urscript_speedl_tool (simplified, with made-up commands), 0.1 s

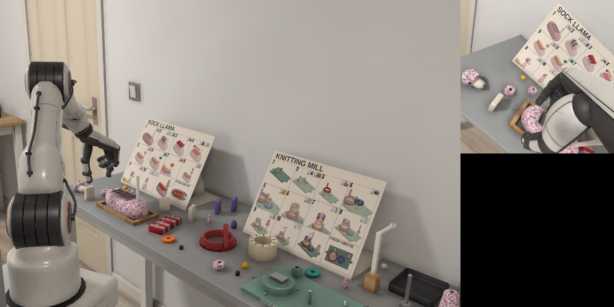R -464 605 1691, -1 100 -1, 58 2 82, 43, tips 22 22 177, 22 110 178, 9 62 105, -14 57 94, -30 56 85. Base. Camera 1552, 1 29 96, 100 -3 0

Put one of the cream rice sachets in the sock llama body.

speedl(in_tool([0.205, 0.057, 0.069, -0.08, -0.05, 0.07]), a=5)
rq_move(175)
set_thumb([0.000, 0.000, 0.000])
set_index([0.000, 0.000, 0.000])
set_middle([0.000, 0.000, 0.000])
set_ring([0.000, 0.000, 0.000])
set_little([0.000, 0.000, 0.000])
set_base([0.000, 0.000, 0.00])
